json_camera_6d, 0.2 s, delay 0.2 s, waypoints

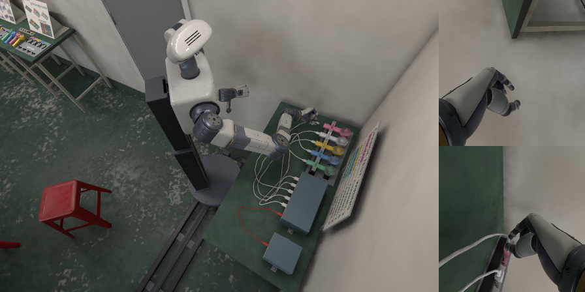R 578 -146 1356, 81 55 19, 47 -81 35, 2, tips 14 34 124, 17 57 126, 7 45 63, -11 43 56, -22 42 51. L 153 -358 1509, 9 -34 93, -99 3 11, 16, tips 16 -25 124, 15 -68 125, 7 -44 74, -10 -40 66, -22 -40 59. Base. Camera 1214, -11 -50 -86
{"right": {"position": [0.578, -0.146, 1.356], "rotation": [-0.349, 0.194, 0.917, 0.466, -0.813, 0.349], "gripper": 0.002, "thumb": [0.014, 0.034, 0.124], "index": [0.017, 0.057, 0.126], "middle": [0.007, 0.045, 0.063], "ring": [-0.011, 0.043, 0.056], "little": [-0.022, 0.042, 0.051]}, "left": {"position": [0.153, -0.358, 1.509], "rotation": [0.066, 0.938, 0.339, -0.993, 0.030, 0.110], "gripper": 0.016, "thumb": [0.016, -0.025, 0.124], "index": [0.015, -0.068, 0.125], "middle": [0.007, -0.044, 0.074], "ring": [-0.010, -0.040, 0.066], "little": [-0.022, -0.040, 0.059]}, "base": [0.000, 0.000, 0.000]}

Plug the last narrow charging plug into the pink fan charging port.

{"right": {"position": [0.579, -0.145, 1.356], "rotation": [-0.354, 0.193, 0.915, 0.452, -0.821, 0.348], "gripper": 0.001, "thumb": [0.016, 0.048, 0.121], "index": [0.018, 0.044, 0.121], "middle": [0.007, 0.044, 0.063], "ring": [-0.011, 0.043, 0.056], "little": [-0.021, 0.041, 0.052]}, "left": {"position": [0.153, -0.358, 1.509], "rotation": [0.062, 0.938, 0.340, -0.993, 0.024, 0.115], "gripper": 0.016, "thumb": [0.015, -0.025, 0.124], "index": [0.015, -0.068, 0.125], "middle": [0.006, -0.043, 0.074], "ring": [-0.010, -0.042, 0.065], "little": [-0.021, -0.040, 0.059]}, "base": [0.000, 0.000, 0.000]}
